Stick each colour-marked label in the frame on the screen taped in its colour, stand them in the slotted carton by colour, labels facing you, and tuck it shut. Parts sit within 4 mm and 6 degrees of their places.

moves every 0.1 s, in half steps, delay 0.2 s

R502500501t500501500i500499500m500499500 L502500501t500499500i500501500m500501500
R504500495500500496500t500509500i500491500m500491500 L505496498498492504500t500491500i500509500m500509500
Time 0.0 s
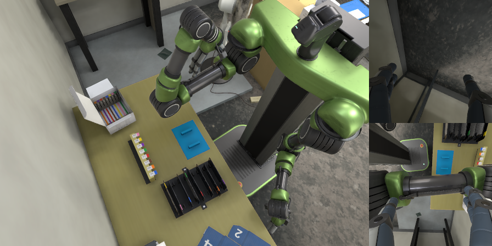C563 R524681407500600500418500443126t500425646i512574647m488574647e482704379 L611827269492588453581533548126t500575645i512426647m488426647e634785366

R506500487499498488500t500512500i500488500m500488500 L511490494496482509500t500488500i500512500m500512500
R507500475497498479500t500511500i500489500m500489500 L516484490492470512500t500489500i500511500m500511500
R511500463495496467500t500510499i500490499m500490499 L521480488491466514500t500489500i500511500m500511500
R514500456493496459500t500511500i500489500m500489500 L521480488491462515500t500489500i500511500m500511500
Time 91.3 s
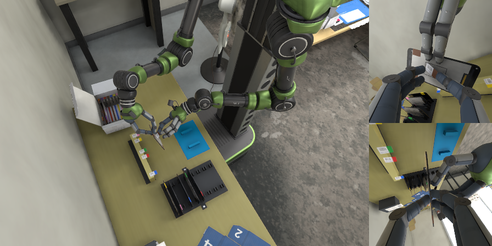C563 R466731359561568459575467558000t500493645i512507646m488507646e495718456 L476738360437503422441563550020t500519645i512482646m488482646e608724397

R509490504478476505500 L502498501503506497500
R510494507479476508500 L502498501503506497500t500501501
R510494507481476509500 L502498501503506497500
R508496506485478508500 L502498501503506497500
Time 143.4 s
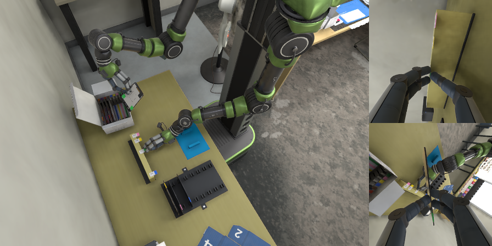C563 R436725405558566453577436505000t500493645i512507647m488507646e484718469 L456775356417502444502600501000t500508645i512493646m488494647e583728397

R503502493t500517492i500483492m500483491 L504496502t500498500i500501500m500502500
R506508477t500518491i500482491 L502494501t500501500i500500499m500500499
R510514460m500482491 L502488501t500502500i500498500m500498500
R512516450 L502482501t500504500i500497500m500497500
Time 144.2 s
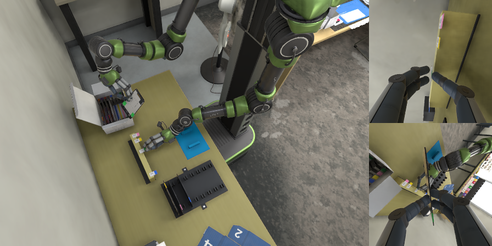C563 R438728396559566453576436505000t500493645i512507647m488507646e484718465 L457772357417502444502600501007t500513645i512488647m488489647e586728397

R512520446 L544448514512490517500
R512518446 L541446512519488526500i500499500
R512518446 L538446509521484530500
R512518446 L535446505524484533500
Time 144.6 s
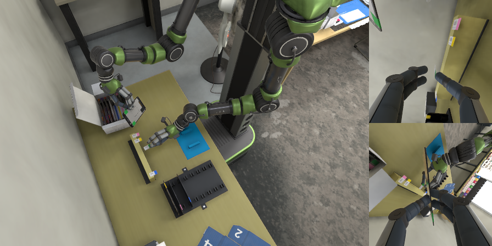C563 R440732387559566453576436505000t500493645i512507647m488507646e484717462 L464764359420500440494600507015t500518645i512486647m488486647e594727398

R511520448 L535446505524482533500t500499500
R513520449 L534444507526482534500
R511518448 L534444507524482533500
R512518446 L533444504523484535500t500499500
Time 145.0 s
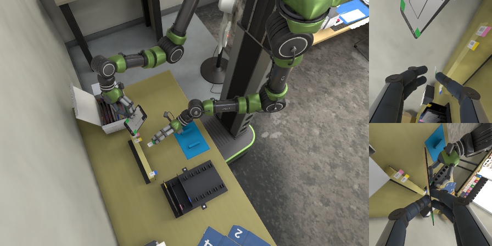C563 R441735379559566453576436505000t500493645i512507647m488507646e484716459 L469756360426495433478596518015t500518645i512486647m488486647e599727397

R512518446 L533444504523484535500t500499500
R512520446 L533444504525484536500t500498501
R511518448 L534444507526482534500
R511518448 L534444507524482533500
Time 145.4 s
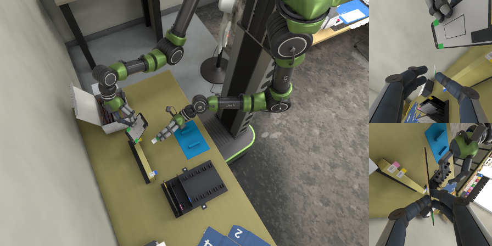C563 R443738369559566453576436505000t500493645i512507647m488507646e484713454 L475746360435491425456585529014t500517645i512486647m488486647e605725396

R514514451 L531448505523484531500t500499500
R519510454 L524456505521486530500
R528500462 L514468504517488525500t500505499i500496500m500496500
R537490473 L500482504513490519500
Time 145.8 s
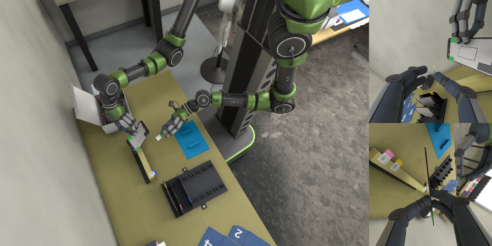C563 R445741361559566453576436505000t500493645i512507647m488507646e484711449 L480738361444492418439571535013t500516646i512486647m488486647e608724395

R546478482 L487494505t500506499
R554468492 L476508504504496506500
R556466497498498499500 L474512503
R548468500497496501500 L483510503502500501500
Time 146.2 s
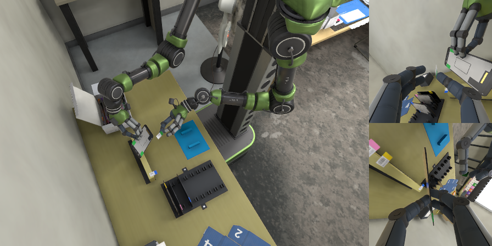C563 R451739357558566453577436505000t500493645i512507647m488507646e486712448 L479736361448492415431564536022t500521645i512482647m488482647e606725394

R540472499494490504500 L493504501503502499500
R535474496490484507500 L500500500503504497500
R530476496484476510500 L503500499503506497500t500499501
R530478496481472513500 L503498499503508497500
